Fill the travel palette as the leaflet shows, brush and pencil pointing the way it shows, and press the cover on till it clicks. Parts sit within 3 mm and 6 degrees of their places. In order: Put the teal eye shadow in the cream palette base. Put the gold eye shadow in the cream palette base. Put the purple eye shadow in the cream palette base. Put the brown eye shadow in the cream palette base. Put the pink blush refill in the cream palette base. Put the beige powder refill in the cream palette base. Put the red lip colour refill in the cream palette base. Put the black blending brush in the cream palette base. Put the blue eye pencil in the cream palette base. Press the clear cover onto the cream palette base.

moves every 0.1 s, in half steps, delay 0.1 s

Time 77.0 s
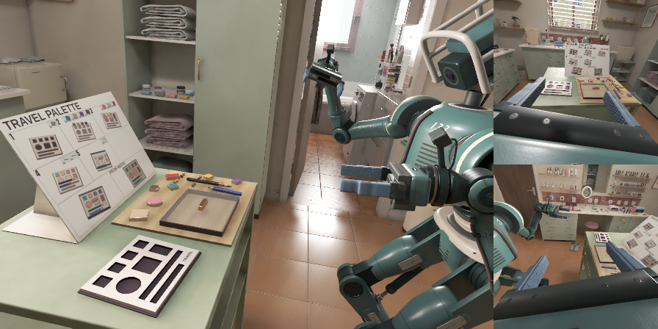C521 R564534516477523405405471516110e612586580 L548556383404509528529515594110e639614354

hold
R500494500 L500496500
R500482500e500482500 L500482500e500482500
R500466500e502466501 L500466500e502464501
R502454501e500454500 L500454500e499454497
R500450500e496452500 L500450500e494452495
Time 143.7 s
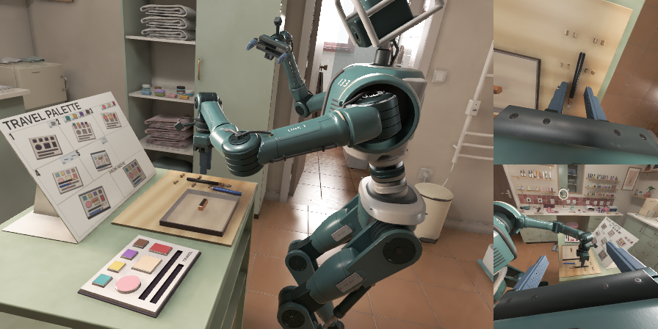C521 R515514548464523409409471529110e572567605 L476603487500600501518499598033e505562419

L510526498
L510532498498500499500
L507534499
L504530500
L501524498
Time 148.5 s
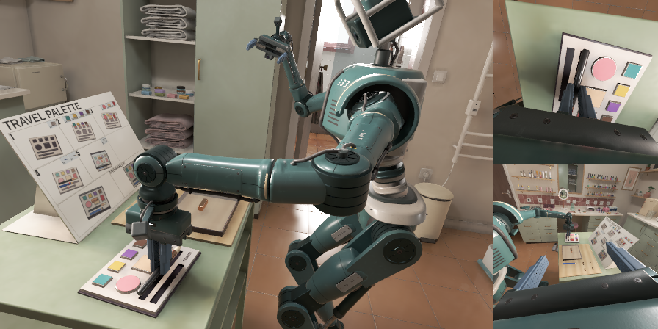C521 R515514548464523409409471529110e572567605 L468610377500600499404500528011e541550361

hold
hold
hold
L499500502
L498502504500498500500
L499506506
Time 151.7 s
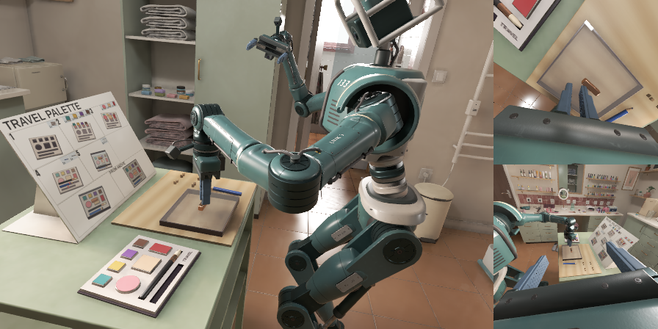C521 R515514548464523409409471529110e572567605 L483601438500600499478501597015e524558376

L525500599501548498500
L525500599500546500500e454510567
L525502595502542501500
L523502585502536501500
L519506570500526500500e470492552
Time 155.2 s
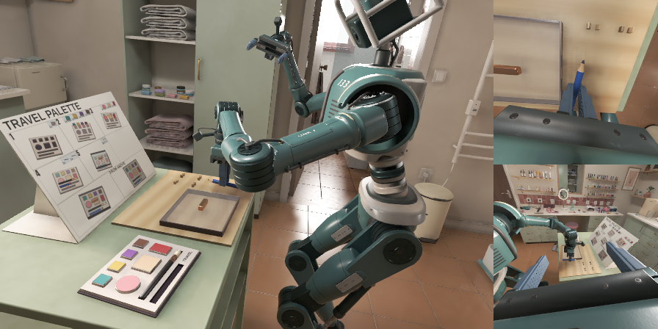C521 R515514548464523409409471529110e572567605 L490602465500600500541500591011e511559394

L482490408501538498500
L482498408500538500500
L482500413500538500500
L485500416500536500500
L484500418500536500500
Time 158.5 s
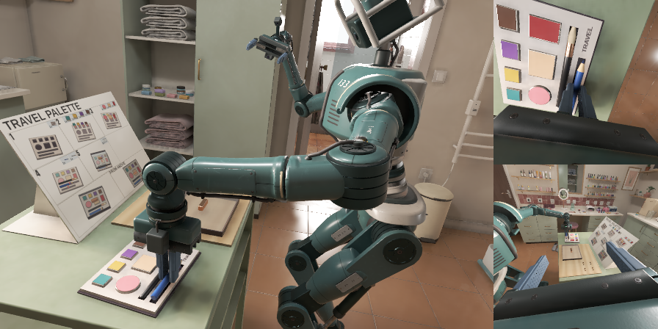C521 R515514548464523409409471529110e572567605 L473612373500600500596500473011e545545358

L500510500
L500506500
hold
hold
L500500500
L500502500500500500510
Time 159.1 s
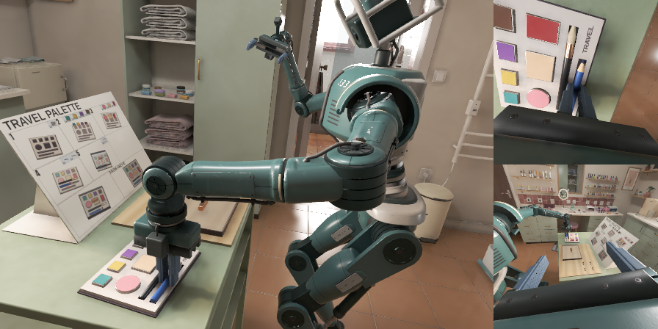C521 R515514548464523409409471529110e572567605 L473613373500600500596500472011e545546358

L500502500500500500504
L500498500
L499482502500498500500
L501464503500494500500
L501454516503482499500
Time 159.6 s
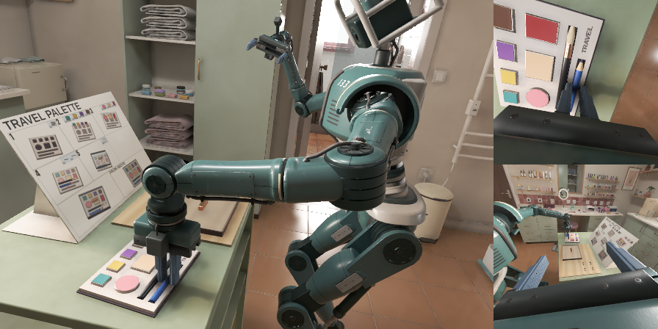C521 R515514548464523409409471529110e572567605 L473610374500600500597500474015e546545358

L502454534505470498500
L505464557507456499500e496488500
L505476575509448500500
L507488580511444501500
L509496581513442501500
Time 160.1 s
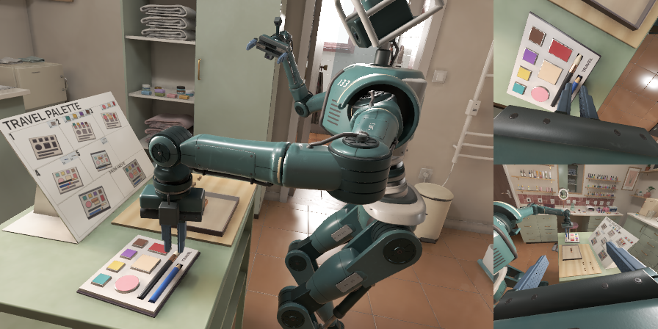C521 R515514548464523409409471529110e572567605 L474601390499600508599500516015e545543358

L507500580512442503500
L506498578509442504500
L506498578509440504500
L506498579510440507500
L506498578509442509500
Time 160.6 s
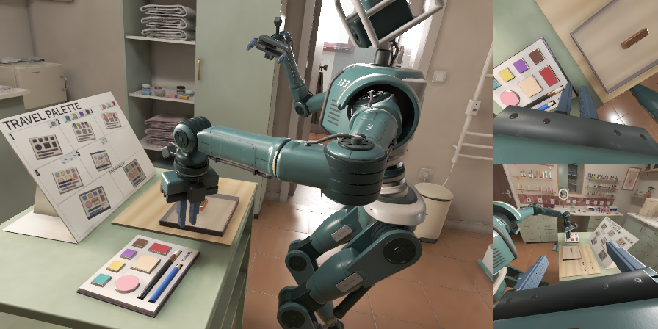C521 R515514548464523409409471529110e572567605 L476601412487598514575500566015e543545359

L507498580507440508500
L507500582505442509500
L507500582505444509500
L507500576505452509500
L506500564504462506500
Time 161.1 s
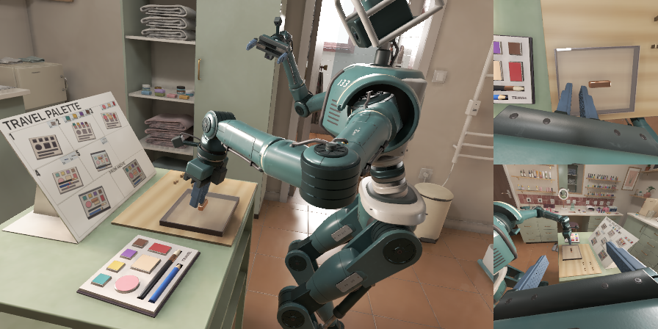C521 R515514548464523409409471529110e572567605 L478600432474596510535500594015e533550366

L503502546503474503500
L501504531501486503500
L501504516
hold
L501500498500500500500
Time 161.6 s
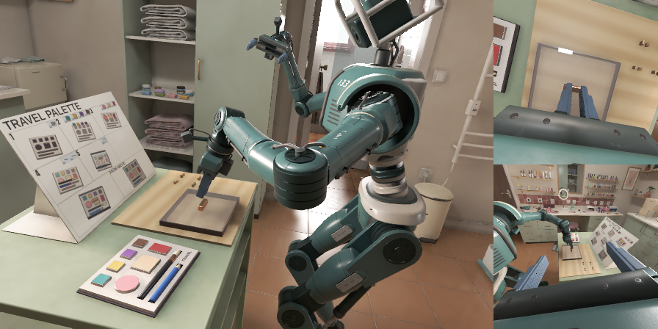C521 R515514548464523409409471529110e572567605 L479601442469595506519500598015e528554371

L501500498
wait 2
L500506500500500500540
L500510500500500500540e500498500
L500510500500500500540e500498500
L500510500500500500532e500500500
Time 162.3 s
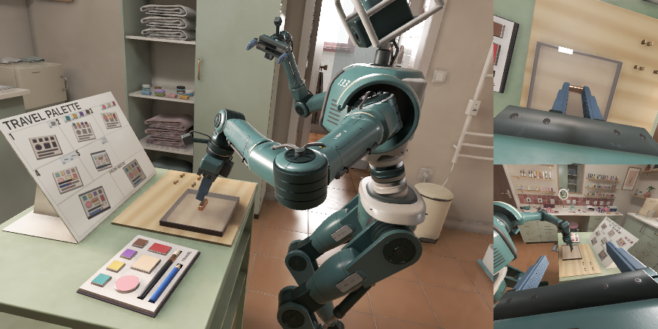C521 R515514548464523409409471529110e572567605 L479603442469595506519500598038e528553371

L502512501e500502500
L500510500
L500510500
L500512500
L500512500
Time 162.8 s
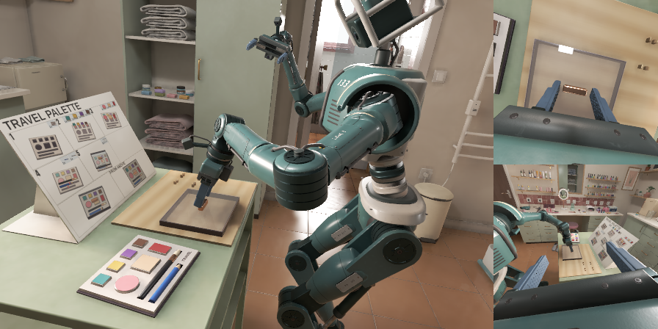C521 R515514548464523409409471529110e572567605 L479606442470595506519500598057e528554371

L500510500
L500510500
L500510500
hold
hold
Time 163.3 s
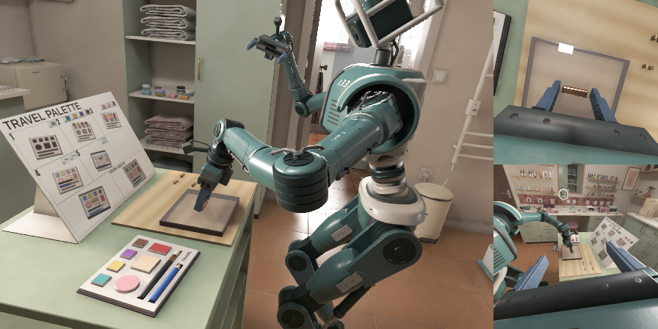C521 R515514548464523409409471529110e572567605 L479608442470595506519500598057e528555371

L500500500
hold
hold
L500500500500498500482
hold
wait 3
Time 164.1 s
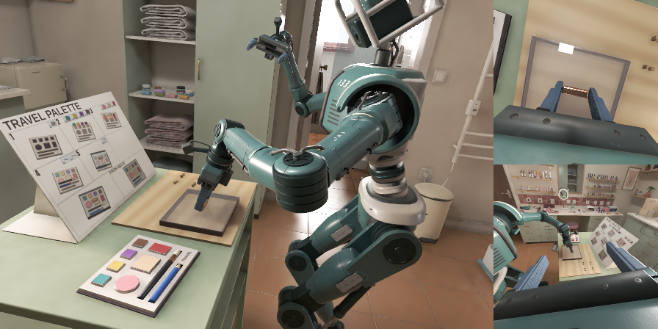C521 R515514548464523409409471529110e572567605 L479608442469595506518500598047e528555371

hold
L499492497
L497476492
L490468474499502502500
L481474450
L473482428500502500500
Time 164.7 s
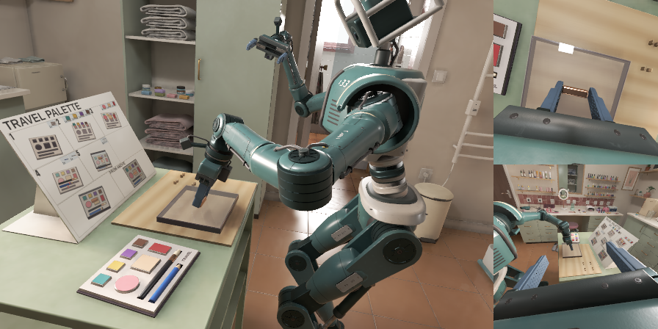C521 R515514548464523409409471529110e572567605 L477603436469595506519500598047e531552367

L470490416500504500500
L469498409
L468500411500504500500
L467498408
L469498409499504502500
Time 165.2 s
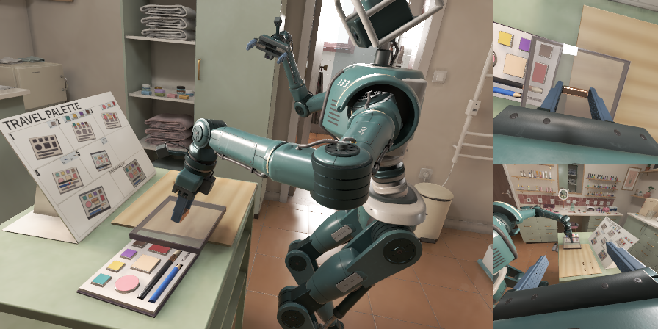C521 R515514548464523409409471529110e572567605 L468602411470595507523500597047e542546360

L468500411499504502500
L468500411
L469500418500502500500
L473502424498504499500
L480506443
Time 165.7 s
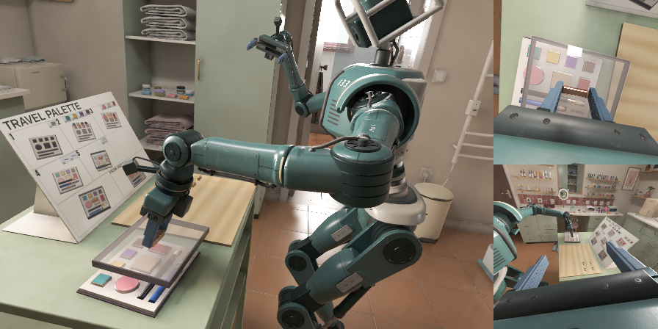C521 R515514548464523409409471529110e572567605 L459603386470595508527500596047e546544357

L486510463
L492510479499500502500
L498508490
L501506498
hold
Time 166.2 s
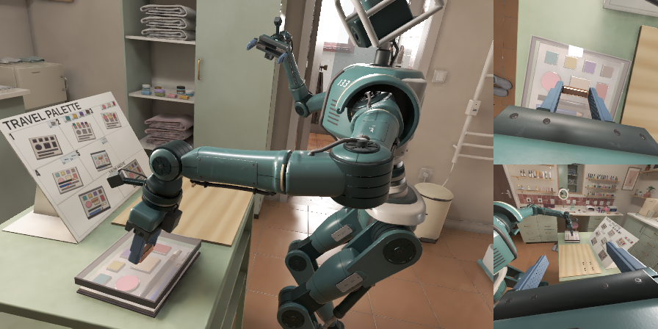C521 R515514548464523409409471529110e572567605 L457605382469595508527501596047e546545358

hold
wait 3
L500502500
L499504502
L499508502
L500508500501502498500
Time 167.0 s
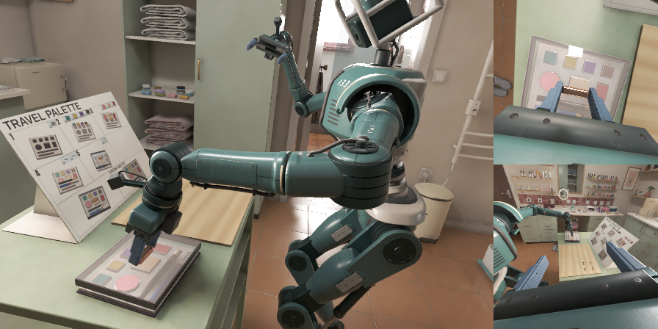C521 R515514548464523409409471529110e572567605 L457606382469595508527501596047e546545358

L500508500
L500508500
L500508500
L500508500
L500506500
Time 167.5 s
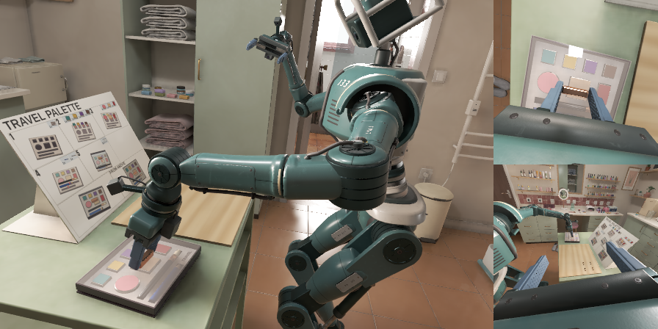C521 R515514548464523409409471529110e572567605 L457609382470595509528500596047e545546358

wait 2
L500504500
L500510500
L500514500
L500520500
L500524500500500500500
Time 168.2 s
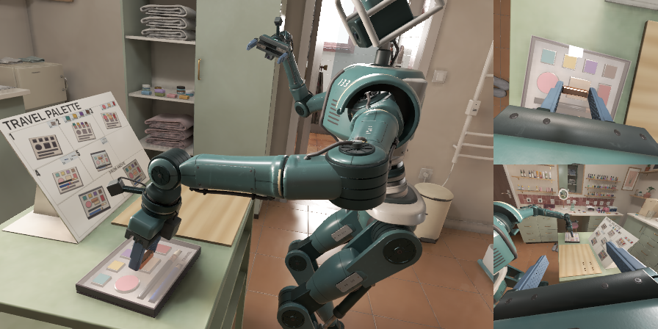C521 R516514548464523409409471529110e572567605 L457609382470595509527500596047e545546358

L500528500
L500532500
L500536500
L498504499500500500500
L500504500
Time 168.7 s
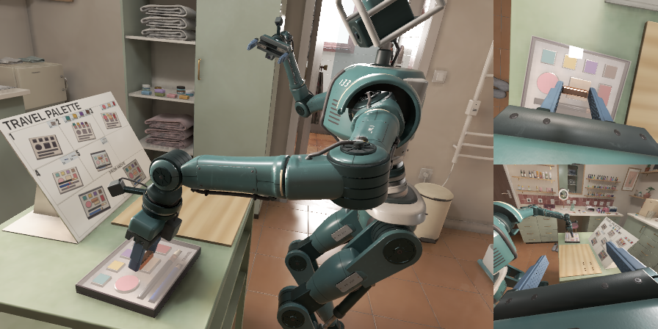C521 R515514548464523409409472529110e572567605 L457609382469595509527500596047e546546358

hold
hold
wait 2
L502500501499500497500
L502498501
hold
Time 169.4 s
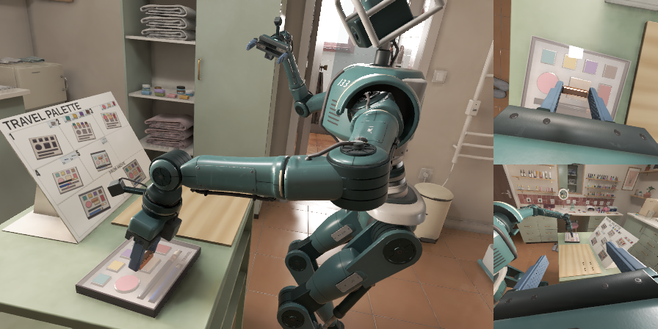C521 R515514548464523409409471529110e572567605 L457609382469595509527500596047e546546358

hold
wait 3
L502496501
hold
L500496500
hold
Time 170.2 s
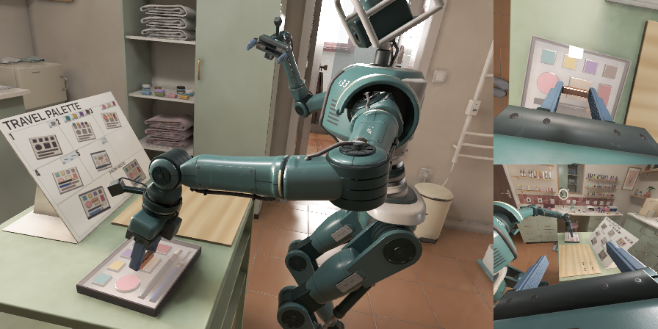C521 R515514548464523409409471529110e572567605 L457609383470595508527500596047e545546358

hold
L500496500
hold
hold
L500496500500500500536
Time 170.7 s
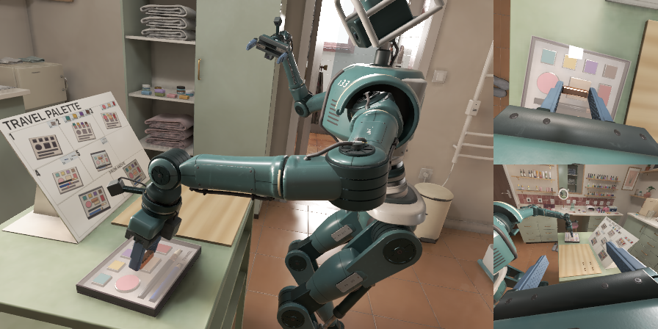C521 R515514548464523409409471529110e572567605 L457609382470595508527500596047e545546358

hold
hold
hold
hold
hold
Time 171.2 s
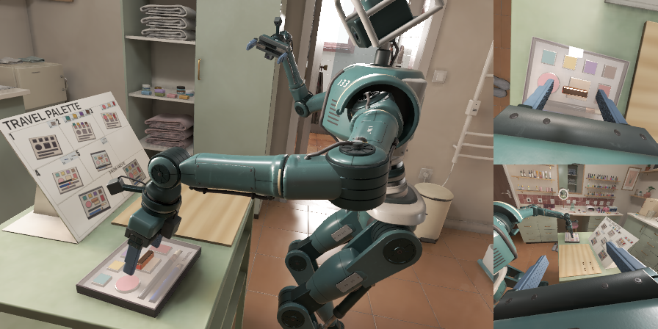C521 R515514548464523409409471529110e572567605 L457608383470595508527500596083e545546358

L500492500
L500474500
L504452502
L509432504
L524424509
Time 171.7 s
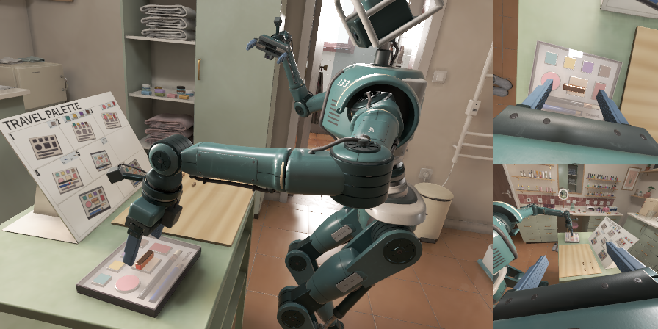C521 R515514548464523409409471529110e572567605 L459596383470595508527500596083e547543357

L541424516
L550434521
L552452521
L547468517
L534478513
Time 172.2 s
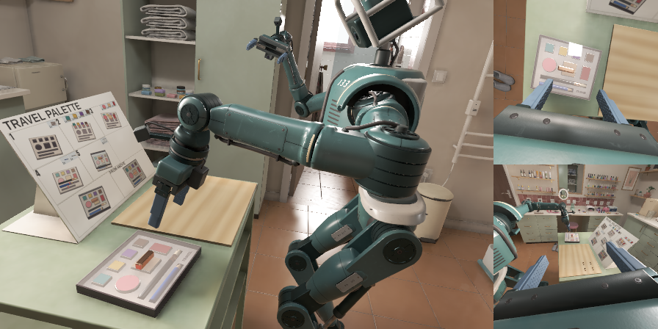C521 R515514548464523409409471529110e572567605 L471583388470595508527500596083e556537354

L520486509
L507496503
hold
hold
hold
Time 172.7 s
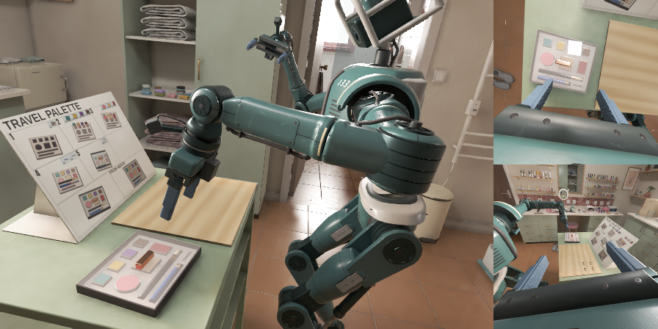C521 R515514548464523409409471529110e572567605 L474581389470595508527500596083e558536353

hold
hold
hold
hold
hold
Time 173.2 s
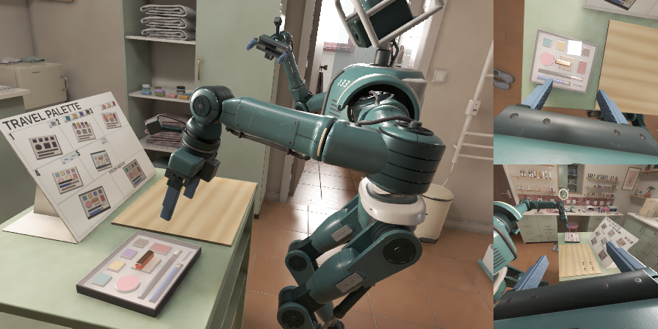C521 R515514548464523409409471529110e572567605 L474581389470595508527500596083e558536353

hold
hold
hold
hold
hold
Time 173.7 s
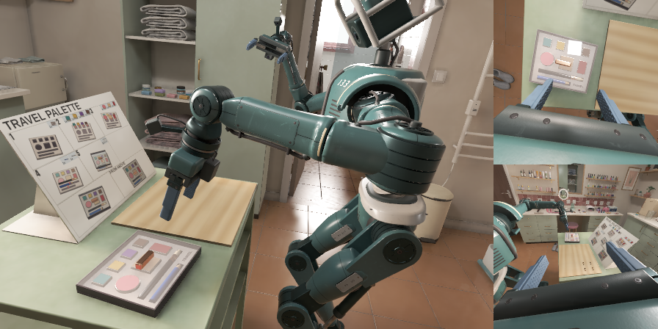C521 R515514548464523409409471529110e572567605 L474581389470595508527500596083e558536353

done
